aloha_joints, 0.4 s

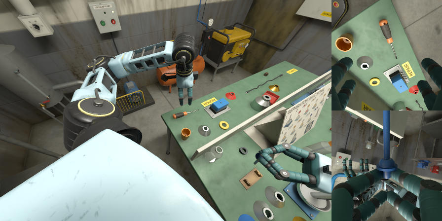R joints 30 52 -28 113 -57 77 13, 378 -85 298, -24 90 -37, -91 -34 -22, 7, tips 19 -11 131, 19 12 131, -19 5 130, -19 -6 130. L joints 56 68 -44 128 -103 101 96, 429 266 271, 25 1 -97, 70 69 18, 95, tips 19 56 131, 19 -55 131, -19 -55 131, -19 55 131. Torso joints 809. Base. Camera 104 54 640, 41 43 -80, 73 -69 0
[0.985, 1.181, -0.760, 2.227, -1.799, 1.764, 1.668, 0.85, 0.019, 0.056, 0.131, 0.019, -0.055, 0.131, -0.019, -0.055, 0.131, -0.019, 0.055, 0.131, 0.530, 0.899, -0.495, 1.976, -0.987, 1.350, 0.221, 0.06, 0.019, -0.011, 0.131, 0.019, 0.012, 0.131, -0.019, 0.005, 0.130, -0.019, -0.006, 0.130, 0.809, 0.000, 0.000, 0.000]

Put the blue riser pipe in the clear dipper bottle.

[0.824, 0.969, -0.911, 2.238, -1.947, 1.792, 2.495, 0.85, 0.019, 0.056, 0.131, 0.019, -0.056, 0.131, -0.019, -0.056, 0.131, -0.019, 0.056, 0.131, 0.477, 0.662, -0.580, 1.857, -0.880, 1.192, 0.304, 0.00, 0.019, 0.002, 0.125, 0.019, -0.008, 0.122, -0.019, -0.009, 0.122, -0.019, 0.008, 0.122, 0.809, 0.000, 0.000, 0.000]
